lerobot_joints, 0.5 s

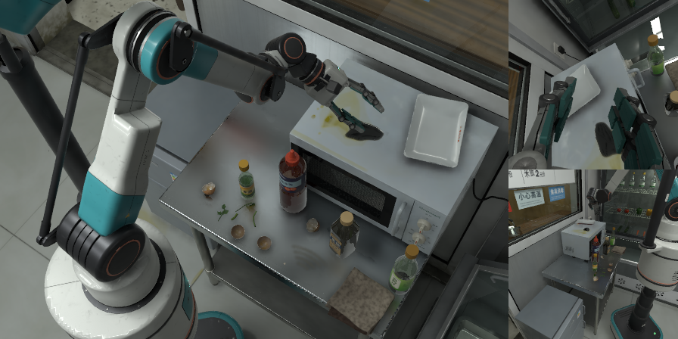R joints -39 36 145 -49 74 -51, 644 264 1281, 67 -38 -63, -74 -28 -61, 54. Torso joints 414. Camera 305 -543 2498, 4 51 -86, 98 -19 -7
{"j1.pos": -39.1, "j2.pos": 36.2, "j3.pos": 144.8, "j4.pos": -48.7, "j5.pos": 73.6, "j6.pos": -51.3, "grip.pos": 45, "t1.pos": 413.6}

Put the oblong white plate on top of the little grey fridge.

{"j1.pos": -41.8, "j2.pos": 46.7, "j3.pos": 145.2, "j4.pos": -48.9, "j5.pos": 74.8, "j6.pos": -28.6, "grip.pos": 31, "t1.pos": 413.6}
